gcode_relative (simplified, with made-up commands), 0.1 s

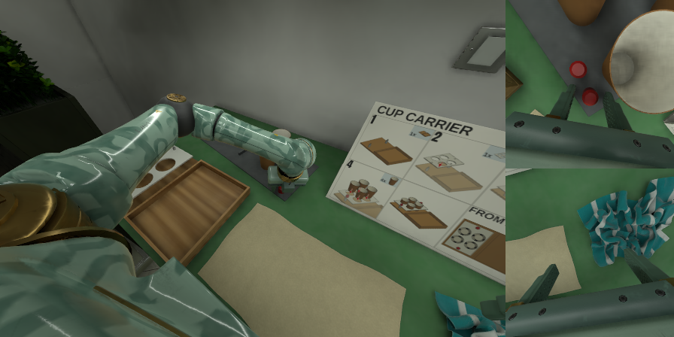R 380 -283 176, 0 0 -100, 0 -100 0, 110. L 520 164 22, 23 16 -96, 57 -82 0, 47. Base. Head 34 46. Camera 170 45 487, 57 39 -72, 56 -83 0

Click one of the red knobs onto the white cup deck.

T2 G91 G1 X0.0 Y0.0 Z0.0 A0.0 B0.0 C0.0 S7.0
